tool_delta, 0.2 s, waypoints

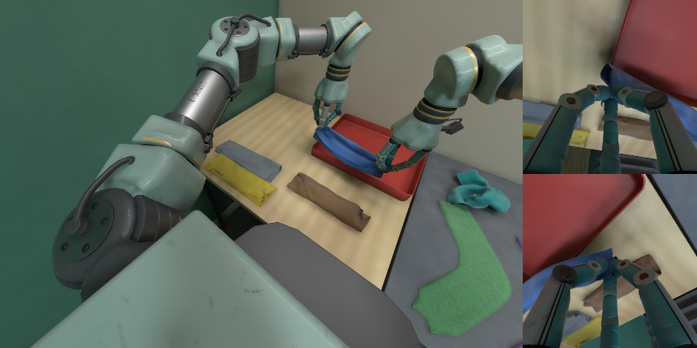R 346 354 322, 0 100 0, -41 0 -91, 2, tips 0 -11 147, 5 3 148, -9 5 147. L 208 353 518, 0 100 0, 99 0 11, 2, tips 0 10 147, 6 -4 147, -9 -3 147. Base. Camera 481, 0 77 64, 100 0 0

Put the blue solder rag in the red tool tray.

R516487500500500499505t500516491i480488485m519489488 L497510500500500499499t500487493i483510488m519509488 B500500500
